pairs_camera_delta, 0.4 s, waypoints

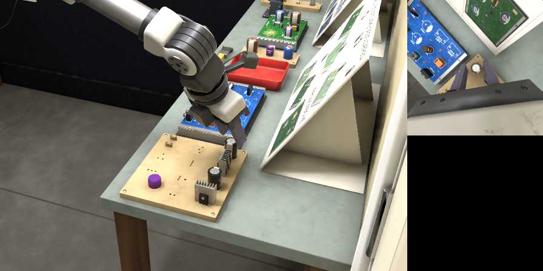R 53 -5 948, 33 58 75, 64 45 -63, 36. Base. Camera 612, 1 -81 -58

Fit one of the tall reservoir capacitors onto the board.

position x=+0 y=+20 z=+14 | base forward=+0 left=+0 turn_left=+0.0
